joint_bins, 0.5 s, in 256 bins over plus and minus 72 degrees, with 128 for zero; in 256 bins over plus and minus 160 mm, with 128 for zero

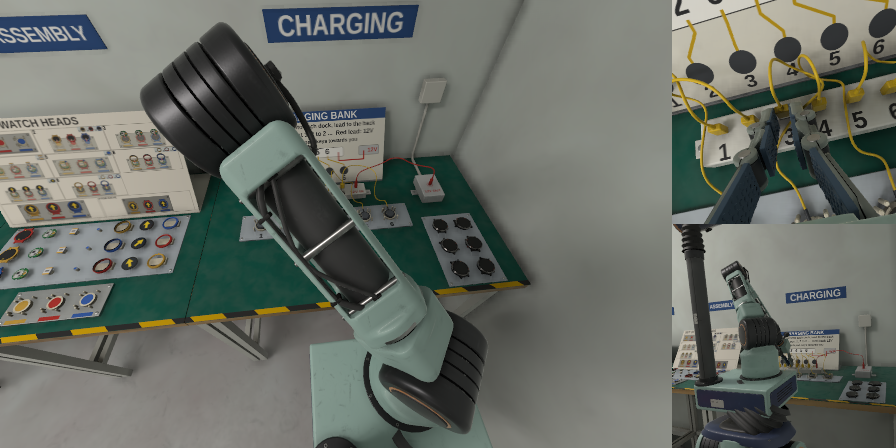R joints -52 43 -38 117 -26 -12 58, 610 147 60, 65 -1 -76, 0 -100 1, 14. Torso joints 323. Base. Camera -7 126 651, 60 -7 -79, -11 -99 0

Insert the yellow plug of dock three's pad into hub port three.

127 133 127 128 131 124 128 0 128 128 128 128
